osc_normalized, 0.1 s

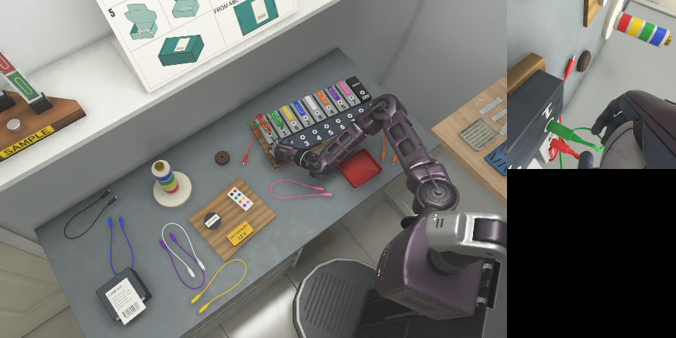R 540 -322 94, 55 -75 -37, 81 59 0, 12, tips 14 22 90, 14 57 91, 5 36 62, -8 33 55, -18 33 50. Base. Camera 335 300 1261, 19 -38 -91, -91 -41 -2

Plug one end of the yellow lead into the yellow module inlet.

[-0.022, 0.034, 0.081, 0.000, 0.000, 0.000, 0.70, 0.000, 0.000, 0.000, 0.000, 0.000, 0.000, 0.000, 0.000, 0.000, 0.000, 0.000, 0.000, 0.000, 0.000, 0.000, 0.000, 0.000, 0.000]
